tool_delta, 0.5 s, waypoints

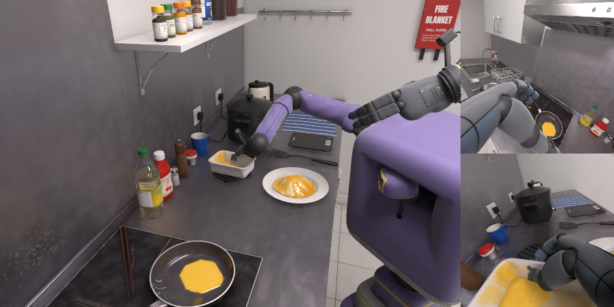R 4 645 1177, -70 67 25, 49 19 85, 0, tips 17 32 105, 26 44 106, 7 44 106. L 266 231 592, -47 62 63, 78 -4 63, 83, tips 17 11 104, 26 -92 107, 7 -92 107. Camera 784, -1 47 88, 100 2 0

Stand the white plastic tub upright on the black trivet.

R554624535480511515501t506533481i500476483m500485491 L500500500
